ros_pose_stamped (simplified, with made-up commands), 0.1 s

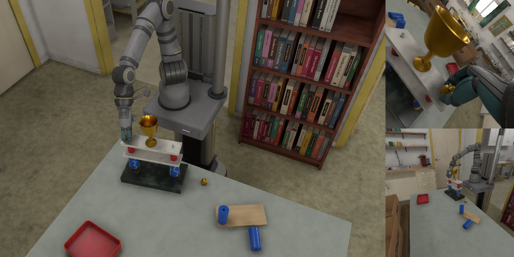R 418 2 1013, 0 0 -100, 93 37 0, 20, tips 12 23 105, 18 56 106, 3 55 105. Base. Camera 1100 560 1954, -63 -28 -73, -41 91 0
pose: {position: {x: 0.4180, y: 0.0017, z: 1.0132}, orientation: {x: 0.561, y: 0.828, z: 0.002, w: 0.000}}
gripper: {position: 0.0201}
thumb: {thumb_x: 0.0124, thumb_y: 0.0227, thumb_z: 0.1045}
index: {index_x: 0.0181, index_y: 0.0558, index_z: 0.1060}
middle: {middle_x: 0.0034, middle_y: 0.0550, middle_z: 0.1054}
base: {forward: 0.0000, left: 0.0000, turn_left: 0.000}

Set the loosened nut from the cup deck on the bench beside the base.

pose: {position: {x: 0.4177, y: 0.0012, z: 1.0141}, orientation: {x: 0.498, y: 0.867, z: -0.002, w: -0.002}}
gripper: {position: 0.0041}
thumb: {thumb_x: 0.0135, thumb_y: 0.0287, thumb_z: 0.1036}
index: {index_x: 0.0171, index_y: 0.0468, index_z: 0.1040}
middle: {middle_x: 0.0034, middle_y: 0.0500, middle_z: 0.1044}
